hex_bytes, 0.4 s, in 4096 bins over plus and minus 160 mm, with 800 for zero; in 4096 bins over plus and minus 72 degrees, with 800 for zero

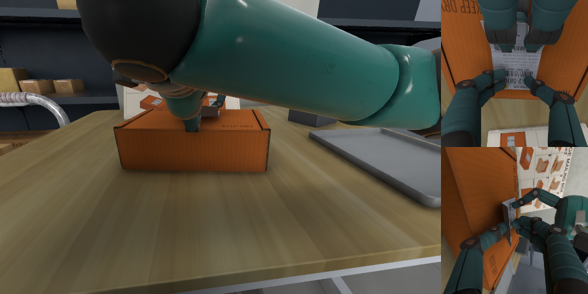R -44 60 366, 1 37 93, 1 -93 37, 18, tips 0 -20 147, 12 15 146, -12 15 147. L -39 80 438, 0 100 0, -100 0 5, 29, tips 0 24 145, 12 -21 145, -12 -22 146. Base. Head -6 22. Camera 177, 0 37 93, 100 0 0

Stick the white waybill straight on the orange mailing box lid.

8047B7759800800800E3480081F7EC800800800800800800800800800800800800EFC8007C17F88008377F48008247F6800800800800800
